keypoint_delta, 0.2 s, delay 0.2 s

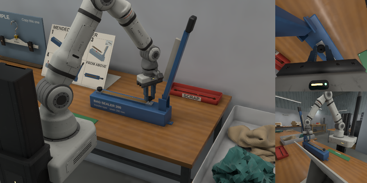R 43 892 1523, -1 100 -1, -84 -1 -55, 25. Base. Camera 1803, -1 49 87, 100 1 0

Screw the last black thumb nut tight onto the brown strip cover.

R500507499492499494509499505 B500500500
